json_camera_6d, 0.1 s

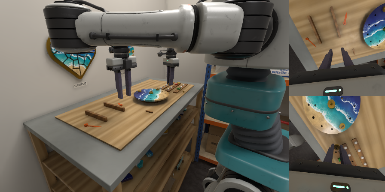R 174 -88 952, 2 94 35, -33 -32 89, 23. L -91 -7 642, 2 94 35, 68 -27 68, 37. Base. Camera 334, -2 -94 -35
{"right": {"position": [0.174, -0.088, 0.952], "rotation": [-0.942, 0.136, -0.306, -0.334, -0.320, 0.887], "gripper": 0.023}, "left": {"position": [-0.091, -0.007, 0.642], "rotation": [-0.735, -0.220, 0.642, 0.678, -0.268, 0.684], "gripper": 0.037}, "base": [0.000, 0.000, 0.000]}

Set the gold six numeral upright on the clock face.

{"right": {"position": [0.154, -0.074, 0.905], "rotation": [-0.939, 0.140, -0.313, -0.342, -0.319, 0.884], "gripper": 0.000}, "left": {"position": [-0.091, -0.007, 0.642], "rotation": [-0.735, -0.220, 0.642, 0.678, -0.268, 0.684], "gripper": 0.037}, "base": [0.000, 0.000, 0.000]}
